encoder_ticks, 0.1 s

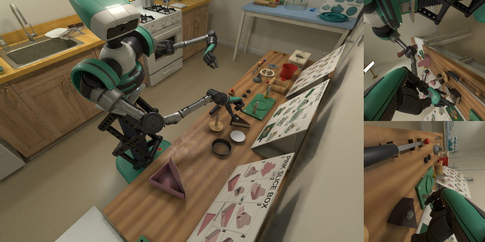R joints 61 9 -58 69 32 -48 -34, 664 50 950, 63 -20 -75, 30 95 0, 47, tips 15 4 124, 15 89 125, 6 43 75, -10 40 66, -21 39 59. L joints 24 58 0 91 123 -90 -140, 479 303 1082, 67 -58 -47, 66 75 2, 0, tips 15 -37 125, 16 -57 126, 6 -44 74, -10 -40 66, -21 -39 60. Torso joints 302. Base. Camera 568 -724 1658, -20 66 -72, 96 27 -2
2737,2146,1389,2834,2411,1499,1662,47,15,4,124,15,89,125,6,43,75,-10,40,66,-21,39,59,2324,2704,2050,3083,3453,1021,451,0,15,-37,125,16,-57,126,6,-44,74,-10,-40,66,-21,-39,60,302,0,0,2048

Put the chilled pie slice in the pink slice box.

2739,2148,1391,2825,2418,1507,1651,47,15,4,124,15,90,125,6,43,74,-10,40,66,-21,39,59,2324,2705,2051,3084,3453,1021,451,0,16,-37,125,16,-58,126,6,-44,74,-10,-40,66,-21,-39,60,302,0,0,2048
